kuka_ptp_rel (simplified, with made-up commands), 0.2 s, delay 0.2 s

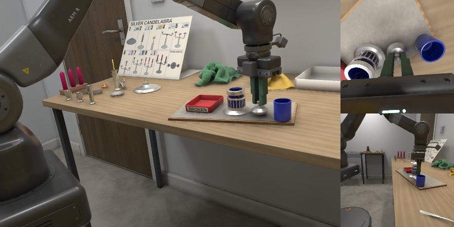R joints 4 57 60 0 63 -4, 686 -112 56, 0 0 -100, 0 -100 0, 13. Torso joints 431. Camera 43 -662 335, 50 80 -33, 81 -57 -12

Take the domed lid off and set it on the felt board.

PTP_REL {A1 -0.04, A2 0.46, A3 0.08, A4 0.00, A5 -0.54, A6 0.06}
GRIP(9.7)
